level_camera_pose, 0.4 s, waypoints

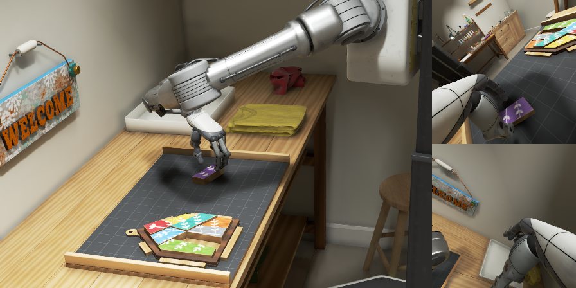R -76 390 2019, 0 100 0, -88 0 47, 104, tips 9 -10 133, 25 112 135, 7 113 135, -11 113 131. L -71 831 1791, 0 100 0, -80 0 60, 50, tips 13 -18 134, 25 -84 136, 7 -84 135, -11 -43 71. Camera 890, -2 40 92, 100 6 0
R481598755500600500412500547104t500500500i500500500m500500500r500500500 L482708698500600500420500560050t500500500i500500500m500500500r500500500

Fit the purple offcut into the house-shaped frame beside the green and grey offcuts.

L482713698500600500420499560051
